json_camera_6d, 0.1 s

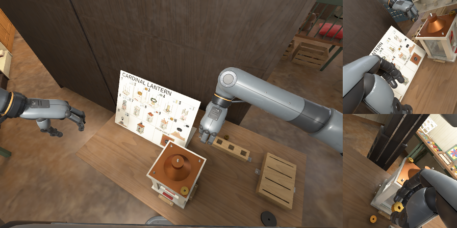R 145 86 595, 0 61 80, -54 67 -51, 16, tips 17 30 123, 25 63 125, 6 62 124, -14 43 56. L -324 49 505, -1 61 79, -87 38 -30, 45, tips 17 -16 123, 26 -77 125, 6 -77 125, -13 -40 66. Base. Head 1 53. Camera 1600, 0 -60 -80
{"right": {"position": [0.145, 0.086, 0.595], "rotation": [0.839, 0.435, -0.326, -0.544, 0.667, -0.510], "gripper": 0.016, "thumb": [0.017, 0.030, 0.123], "index": [0.025, 0.063, 0.125], "middle": [0.006, 0.062, 0.124], "ring": [-0.014, 0.043, 0.056]}, "left": {"position": [-0.324, 0.049, 0.505], "rotation": [0.484, 0.696, -0.530, -0.875, 0.381, -0.300], "gripper": 0.045, "thumb": [0.017, -0.016, 0.123], "index": [0.026, -0.077, 0.125], "middle": [0.006, -0.077, 0.125], "ring": [-0.013, -0.040, 0.066]}, "base": [0.000, 0.000, 0.000], "head": [0.016, 0.921]}

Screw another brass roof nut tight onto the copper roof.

{"right": {"position": [0.099, 0.084, 0.580], "rotation": [0.951, 0.248, -0.184, -0.309, 0.756, -0.577], "gripper": 0.001, "thumb": [0.018, 0.042, 0.119], "index": [0.025, 0.057, 0.123], "middle": [0.006, 0.056, 0.122], "ring": [-0.013, 0.043, 0.056]}, "left": {"position": [-0.324, 0.050, 0.505], "rotation": [0.484, 0.696, -0.530, -0.875, 0.381, -0.299], "gripper": 0.045, "thumb": [0.017, -0.016, 0.123], "index": [0.027, -0.077, 0.125], "middle": [0.006, -0.077, 0.125], "ring": [-0.013, -0.040, 0.066]}, "base": [0.000, 0.000, 0.000], "head": [0.016, 0.921]}
